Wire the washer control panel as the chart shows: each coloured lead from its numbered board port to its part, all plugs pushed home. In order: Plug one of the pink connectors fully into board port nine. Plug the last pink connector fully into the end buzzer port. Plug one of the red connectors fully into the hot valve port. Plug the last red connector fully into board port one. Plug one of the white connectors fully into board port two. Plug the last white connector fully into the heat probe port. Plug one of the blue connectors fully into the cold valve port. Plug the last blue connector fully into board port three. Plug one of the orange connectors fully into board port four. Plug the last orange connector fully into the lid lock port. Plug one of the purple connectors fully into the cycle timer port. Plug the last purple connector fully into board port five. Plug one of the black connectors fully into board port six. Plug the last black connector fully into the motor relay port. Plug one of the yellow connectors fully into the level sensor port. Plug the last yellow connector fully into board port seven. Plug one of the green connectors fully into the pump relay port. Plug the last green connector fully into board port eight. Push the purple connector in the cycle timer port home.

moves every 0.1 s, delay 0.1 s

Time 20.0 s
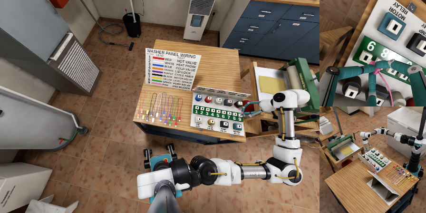C569 R659697311483598502403482519005t500499698i511506700m488506700e649652223 E489569

hold
hold
hold
hold
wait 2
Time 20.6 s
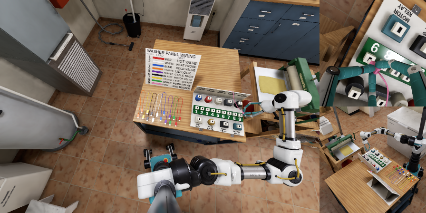C569 R661698311483599503403483518005t500499698i511506700m488506700e649652222 E489569

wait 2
R498488499m527495490
R498476500500500501500e500492509
R493462506502500503500e500488514
R487453513504501506500e500488521
R479446523509501510500e500491525
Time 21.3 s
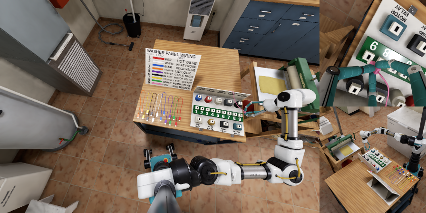C569 R661693311482598504403482518005t500499698i511506700m488506700e649650224 E489569

R473443531513501512500
R469441535517501512500
R466442536519502511500
R464443536520502508500
